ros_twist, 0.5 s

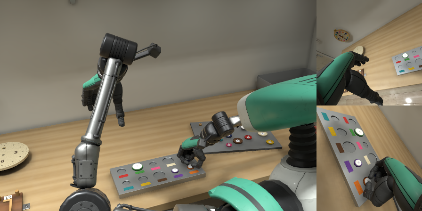R 506 -19 862, 0 0 -100, 94 33 0, 1, tips 18 35 106, 19 58 107, 6 43 74, -10 41 66, -22 39 59. L 467 284 1185, 0 0 -100, -100 0 0, 96, tips 15 12 123, 21 -106 124, 4 -106 125, -13 -107 122, -28 -104 102. Base. Camera -242 613 1578, 75 -50 -44, -57 -82 -3

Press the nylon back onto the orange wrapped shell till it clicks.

right_twist: {linear: {x: -0.001, y: 0.000, z: -0.033}, angular: {x: 0.01, y: 0.01, z: 0.00}}
right_gripper: {position: 0.001}
right_thumb: {thumb_x: 0.000, thumb_y: -0.004, thumb_z: 0.005}
right_index: {index_x: -0.002, index_y: 0.010, index_z: 0.007}
right_middle: {middle_x: 0.000, middle_y: 0.002, middle_z: 0.002}
right_ring: {ring_x: 0.000, ring_y: 0.000, ring_z: 0.002}
right_little: {little_x: 0.000, little_y: 0.000, little_z: 0.000}
left_twist: {linear: {x: 0.000, y: 0.000, z: 0.000}, angular: {x: 0.00, y: 0.00, z: 0.00}}
left_gripper: {position: 0.096}
left_thumb: {thumb_x: 0.000, thumb_y: 0.000, thumb_z: 0.000}
left_index: {index_x: 0.000, index_y: 0.000, index_z: 0.000}
left_middle: {middle_x: 0.000, middle_y: 0.000, middle_z: 0.000}
left_ring: {ring_x: 0.000, ring_y: 0.000, ring_z: 0.000}
left_little: {little_x: 0.000, little_y: 0.000, little_z: 0.000}
cmd_vel: {linear: {x: 0.000, y: 0.000}, angular: {z: 0.000}}
